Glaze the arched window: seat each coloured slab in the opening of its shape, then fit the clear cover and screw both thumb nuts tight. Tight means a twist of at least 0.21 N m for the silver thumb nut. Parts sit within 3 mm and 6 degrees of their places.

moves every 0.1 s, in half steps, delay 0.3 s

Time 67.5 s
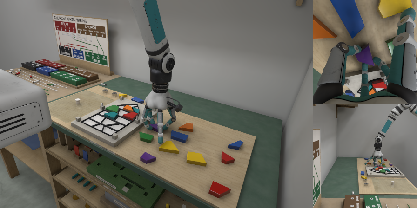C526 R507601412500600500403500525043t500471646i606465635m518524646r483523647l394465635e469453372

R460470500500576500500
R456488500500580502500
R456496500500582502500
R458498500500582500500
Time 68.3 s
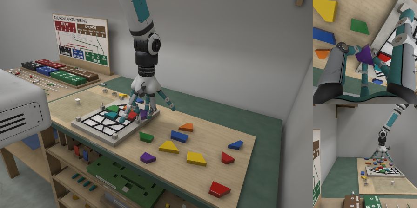C526 R493588412500600500458500591043t500472646i605466636m517525647r482523647l395466636e457441368

R456498498502582502500t500501500m498498499r503499499
R456498500502582500500
R458498500500582500500
R458498498500582500500m498499499
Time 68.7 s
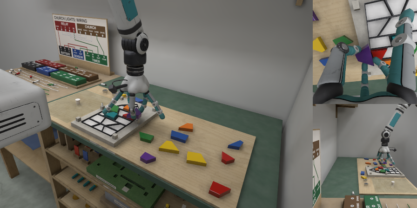C526 R484588412500600499518501598043t500472646i605466636m517525647r482523647l395466636e453439369

R456498498500582500500
R456498498500582502500
R456498498500582502500
R458498498500582500500
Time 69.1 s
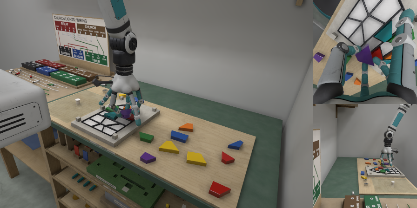C526 R474588413500600500572500570043t500471647i605466636m518525647r483523647l395466636e448437369

R458502498500578500500
R462510498502572500500
R472516499502554500500
R486522497500530502500
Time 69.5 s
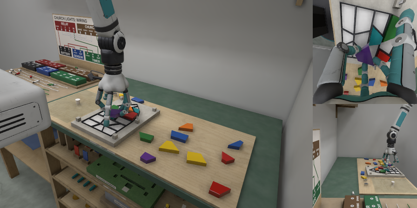C526 R466588413500600500597500523043t500471647i605466636m518525647r483523647l395466636e443435370

R496518496500512502500
R500510498
hold
hold
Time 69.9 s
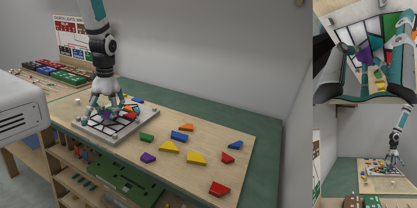C526 R458591413500600500597500476043t500471647i605466636m518525647r483523647l395466636e441437373

hold
hold
R500502496500498500500
R502506496500496500500
R502510498
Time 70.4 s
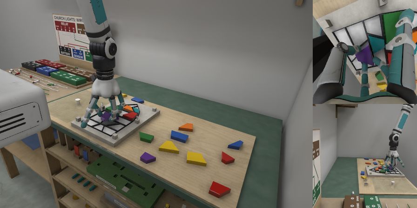C526 R458593413500600500597500475043t500471647i605466636m518525647r483523647l395466636e442438374

R502510498
R500510498
R500508498
R500506498
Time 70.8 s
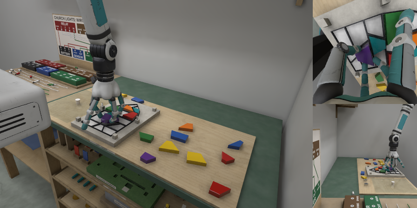C526 R458594413499600500597500477043t500471647i605466636m518525647r483523647l395466636e442439375

Rr503498498
hold
Rr503498499
Rr503499499
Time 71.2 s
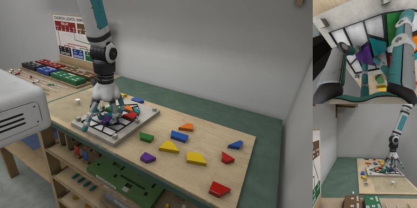C526 R458597413500600500597500477043t500471647i605466636m518525647r483523647l395466636e443440376

hold
Ri502499498r502499499
R500500496t500501500i501500499m499500500r501499500
Rt500499500i501500500m500501500r499500500
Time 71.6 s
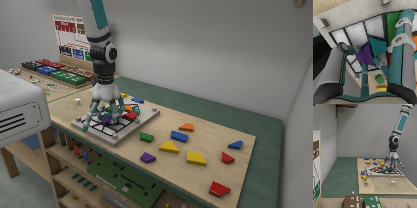C526 R458597413500600500597500477043t500471647i605466636m518525647r483523646l395466636e443440376

Rr500501500
R502498498t500499500m501501500r500501500
R502496498t500498500i501500500m501502500r499501500
R500492498t500497500i498500501m502504500r498503500
R500488498t500496500i501499499m502503500l499499499
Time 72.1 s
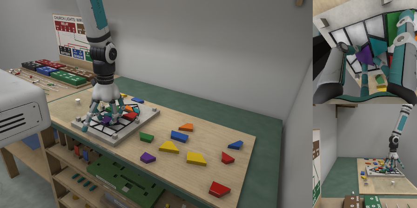C526 R458597413500600500597500477044t500470647i605466636m518525646r482524647l395466636e443440376

R500484498i504498496m501501500l496498496
R502484496i508498494l494498495
R502488498i507498494r499501500l494498495
R500494498i507498494
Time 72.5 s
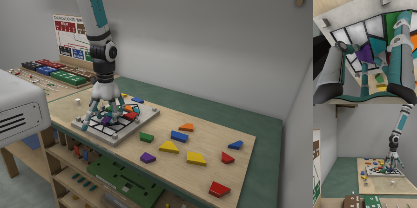C526 R458595413500600500597500477051t500467647i603466638m520528646r481526647l395466635e442439375

Rl498499498
hold
Rl499500499
R502496496
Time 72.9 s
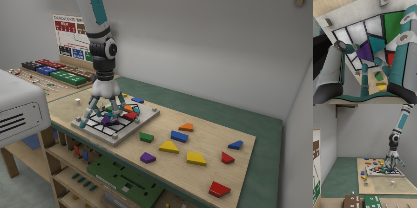C526 R458593413500600500597500477053t500466647i611464631m520528646r480528647l388464630e442438374

R502492496
R504486496
R518478491
R539472482
R572480468
R600492455
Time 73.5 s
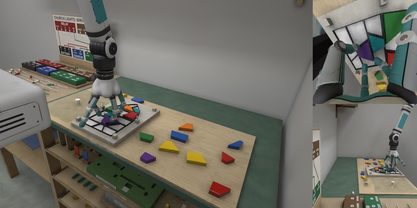C526 R458592413500600500597500477053t500466647i612464630m520528646r480528647l387464629e442437373

R614498450
R616498450500502498500
R616498450
R616498450
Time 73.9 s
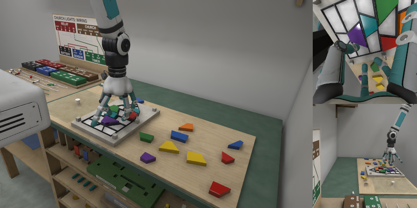C526 R473588407499600500597501477053t500466647i612464630m520528646r480528647l387464629e448435367

R615498448
R615500448500502498500
R616500450
R616498450
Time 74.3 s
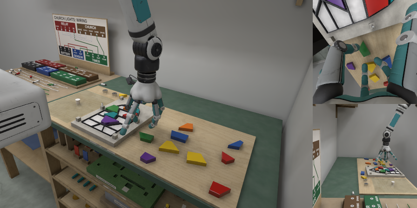C526 R498588397499600500597501476053t500466647i612464630m520528646r480528647l387464629e461438361

R616498450
R614498450
R614500450500502498500
R612502452
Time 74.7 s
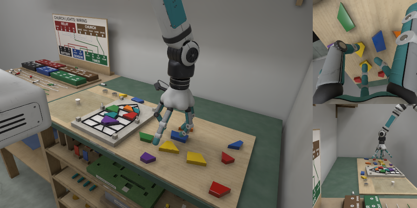C526 R523588386499600500597501475053t500466647i612464630m520528646r480528647l387464629e473443354

R604514455
R592526459498502498500
R559536473
R527538489
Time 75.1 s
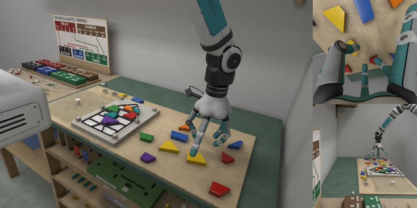C526 R545588377500600501597501474053t500466647i612464630m520528646r480528647l387464629e484452348

R506526496
R498510498
R496500500
hold
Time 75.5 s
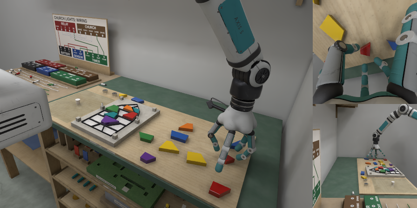C526 R562596370500600500596500473053t500466647i612464630m520528646r480528647l387464629e492463346

R498498500
hold
hold
hold
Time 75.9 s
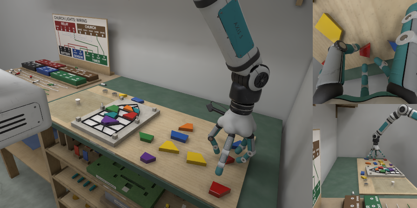C526 R562597370500600500596500473053t500466647i612464630m520528646r480528647l387464629e493464346

hold
R496498500
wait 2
R498496500
hold
R498498500t500503500m499499500r501499500
R498506500500498500500t500506500m497496500r503496500
R498512502t500509500m495493500r505493500
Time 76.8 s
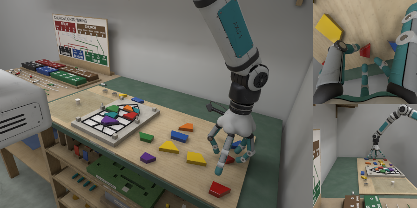C526 R562598370500600500596500473053t500466647i612464630m520528646r480528647l387464629e493464346

R496518502t500510500m494492500r507491500
R496518500t500511500m493491500r507491500
R498514498t500506500m493491500r507490500
R500506498t500506500m497496500r504495500
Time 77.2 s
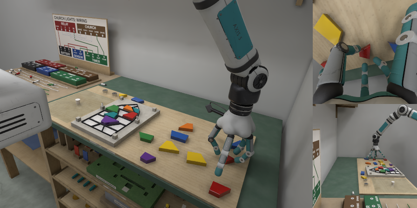C526 R562599371500600500597500474044t500471647i612464630m518525647r482524647l387464629e493465346

R498504498t500504498m499499498r502498498l501500501
R496504498502498502500i498501501l503501503
Ri497501502m498499498l504501504
R498502498500500500500i497501503l505501504
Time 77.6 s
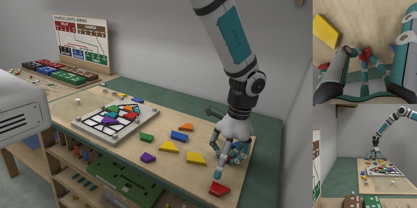C526 R562602371500600500597499474027t500479648i612464630m513517648r487517648l387464629e494467347

R498500500i496501503l505501504
R498500500i495501504
hold
R498492498
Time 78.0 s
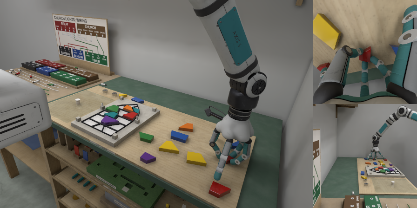C526 R562602371500600500597500475027t500480647i610464632m513518646r487518647l391464632e494467347

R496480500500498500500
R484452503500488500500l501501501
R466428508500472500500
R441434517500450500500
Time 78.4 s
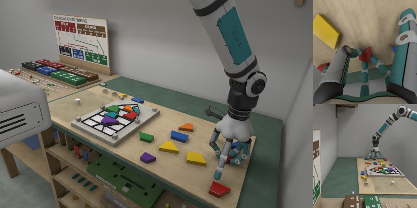C526 R562602371500600500597500475028t500480647i605465635m513519647r487518647l394465635e494467347

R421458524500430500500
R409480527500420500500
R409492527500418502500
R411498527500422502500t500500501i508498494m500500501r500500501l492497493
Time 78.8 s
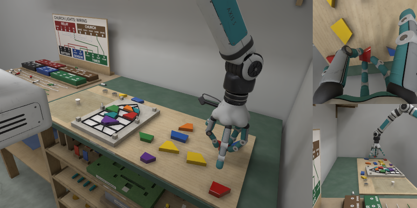C526 R555590373500600500600500496027t500480647i605465635m513518647r487518647l395466636e487455347

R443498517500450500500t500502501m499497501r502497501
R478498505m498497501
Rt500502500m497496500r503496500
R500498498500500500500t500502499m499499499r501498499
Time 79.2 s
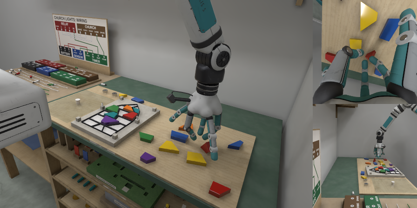C526 R536588379500600500585500553022t500483646i607465634m512517646r489516646l394466635e478446350

R506498500500502500500t500497500m502503500r498503500
R516498503500504500500t500484501m509513501r490513501
R549500510500514500500t500476501m514519501r484522501
R587502518500524500500t500476500m514519500r488517500
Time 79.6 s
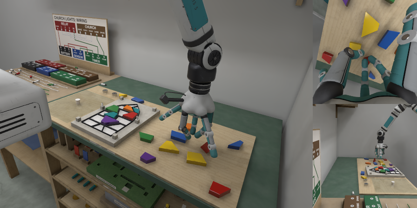C526 R533588379500600500581500559016t500485647i612464630m510514647r491513647l388463629e477445350

R591510519500524500500t500484499r491513499
R569520514500518500500r495507499
R536518508500510500500
R514510501
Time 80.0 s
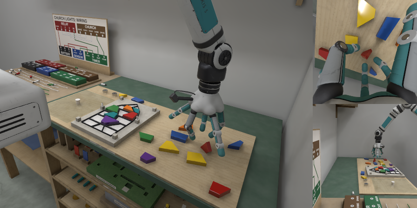C526 R544588382500600500586500551058t500463647i612464629m522530647r478529647l387463629e482451351

hold
hold
hold
hold
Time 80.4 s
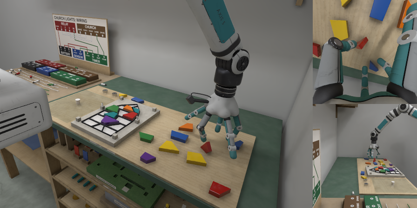C526 R554592384499600499590501543074t500455646i612464629m526536647r474536646l387463629e487459353

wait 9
R496504500502502500500
R496512500
R496520500
R498520500
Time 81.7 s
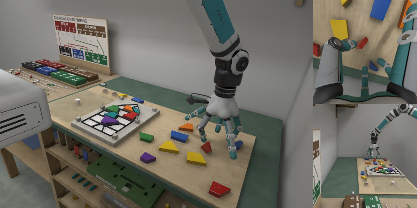C526 R554592384500600500590500544074t500455646i612464629m526536647r473536646l387463629e487459353

R498516498
R500510498
R504504502
R510500503
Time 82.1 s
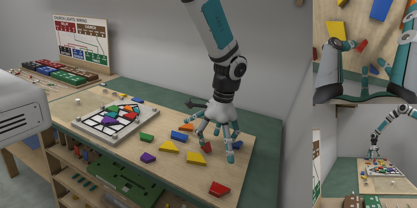C526 R554596385500600500590500543074t500455646i612464629m526536647r473536646l387463629e488461353

R510498505
R512498505
R512498505
R512498503
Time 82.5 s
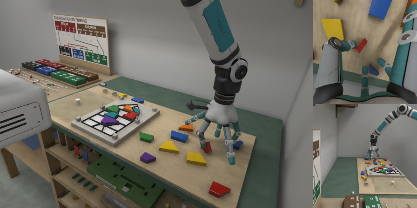C526 R555597385500600500590500543074t500455646i612464629m526536647r473536646l387463629e489463354

R512498503
R512498503
R512498505
R510498503
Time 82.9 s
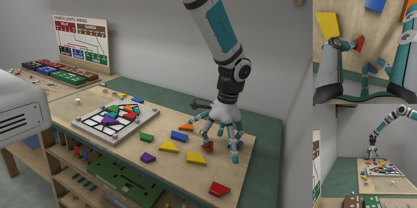C526 R558597386500600500590500543074t500455646i612464629m526536647r473536646l387463629e490465354

R506498502
hold
R496496498
R494494498
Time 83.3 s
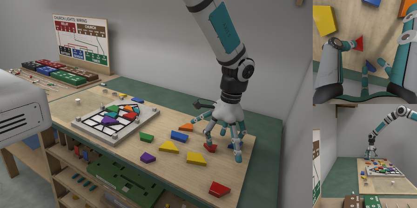C526 R561597387500600500590500543074t500455646i612464629m526536647r473536646l387463629e491467354

R494486498
R496476498
R498462498
R498452498
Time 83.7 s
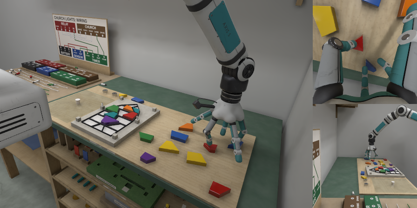C526 R561597387500600500590500543074t500455646i612464629m526536647r473536646l387463629e491467354

R498454500
R498464500
R498476500
R500484498
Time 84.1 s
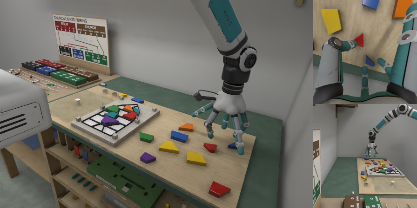C526 R560589387500600500590500543074t500455646i612464629m526536647r473536646l387463629e489462353

hold
hold
hold
R492502496t500503500m498497500r502497500
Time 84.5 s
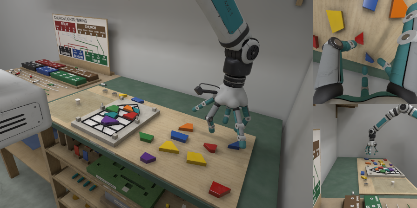C526 R560584387500600500590500543074t500455646i612464629m526536647r473536646l387463629e487459353

R486508493t500507500m496494500r504495500
R473528483t500510500m497495500r506492500
R465548478498498498500t500505500m497495500r503496500
R473554481t500504500m497496500r503496500
R486546493t500502499m498497499l500500501
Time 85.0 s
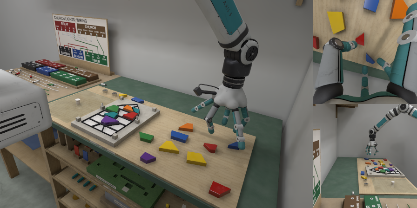C526 R559585387500600500590500543068t500458646i612464629m525534647r475534646l387463629e487459352

R496528496t500507498i497501503m496494498r504495498l504501504
R498508498t500499500i500500499m499500500r499500500l501500500
R498500498t500502499i499500500m498497499r502498499l501500500
Rt500498501i502499498m501501501r499501501l497499497
